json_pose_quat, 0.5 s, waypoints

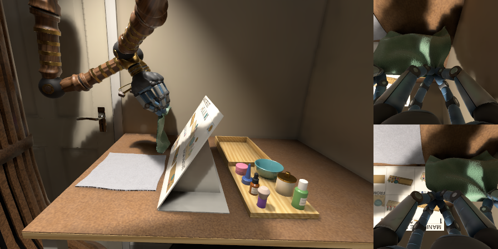R 525 106 195, 52 -9 -85, 71 60 37, 1, tips 0 -10 179, 11 0 177, 1 11 178, -12 5 178. L 551 263 194, 52 -9 -85, -48 80 -37, 10, tips 0 10 178, 14 -2 178, 2 -19 177, -11 -3 178. Base. Camera 505 -675 349, 17 95 -27, 99 -17 4
{"right": {"position": [0.525, 0.106, 0.195], "rotation": [0.261, 0.440, 0.855, 0.083], "gripper": 0.001, "thumb": [0.000, -0.010, 0.179], "index": [0.011, 0.000, 0.177], "middle": [0.001, 0.011, 0.178], "ring": [-0.012, 0.005, 0.178]}, "left": {"position": [0.551, 0.263, 0.194], "rotation": [0.242, -0.294, 0.916, -0.126], "gripper": 0.010, "thumb": [0.000, 0.010, 0.178], "index": [0.014, -0.002, 0.178], "middle": [0.002, -0.019, 0.177], "ring": [-0.011, -0.003, 0.178]}, "base": [0.000, 0.000, 0.000]}

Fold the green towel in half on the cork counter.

{"right": {"position": [0.472, 0.114, 0.139], "rotation": [0.219, 0.445, 0.865, 0.068], "gripper": 0.000, "thumb": [0.000, 0.019, 0.158], "index": [-0.024, 0.000, 0.149], "middle": [0.000, -0.026, 0.149], "ring": [0.025, 0.000, 0.148]}, "left": {"position": [0.499, 0.273, 0.139], "rotation": [0.206, -0.298, 0.926, -0.106], "gripper": 0.000, "thumb": [0.000, -0.017, 0.159], "index": [-0.025, 0.000, 0.149], "middle": [0.000, 0.015, 0.153], "ring": [0.026, 0.000, 0.148]}}
